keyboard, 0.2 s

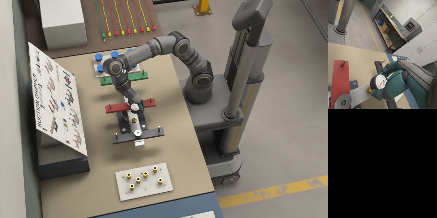R -50 1499 1040, 1 100 0, 76 -1 -65, 35, tips 12 15 104, 21 61 105, 5 63 105. Base. Camera 2491, 4 82 57, 100 -5 0

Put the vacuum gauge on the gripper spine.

> a1 f13 s5 x15
